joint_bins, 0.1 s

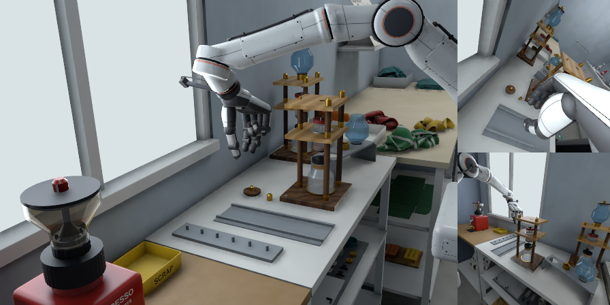R joints -19 42 65 -70 112 83, 698 85 220, -1 -1 -100, -11 -99 1, 37, tips 21 37 177, 33 95 178, 9 96 178, -14 57 94, -30 56 84. Torso joints 531. Base. Camera 121 1099 593, 50 -81 -31, -86 -51 -5

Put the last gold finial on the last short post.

127 141 116 128 128 129 68 128 128 128 128 128 128 128 128 128 128 128 128 128 128 128 128 128 128 128
